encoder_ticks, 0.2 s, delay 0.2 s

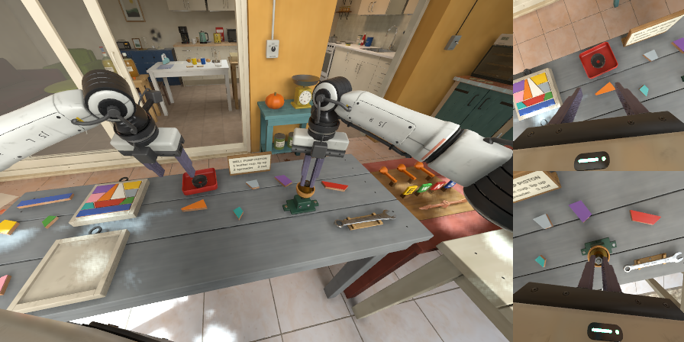R joints 88 10 -80 63 -95 98 52, 551 -51 127, -1 0 -100, 1 -100 0, 16. L joints 76 69 -62 120 -105 96 60, 461 333 169, 33 8 -94, 22 -98 -1, 80. Torso joints 389. Base. Head 13 42. Camera 150 19 505, 73 17 -67, 23 -97 0
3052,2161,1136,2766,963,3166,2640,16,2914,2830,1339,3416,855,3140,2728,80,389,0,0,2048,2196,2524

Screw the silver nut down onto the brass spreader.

3046,2157,1147,2761,946,3168,3195,11,2914,2828,1339,3414,854,3140,2728,80,389,0,0,2048,2195,2523
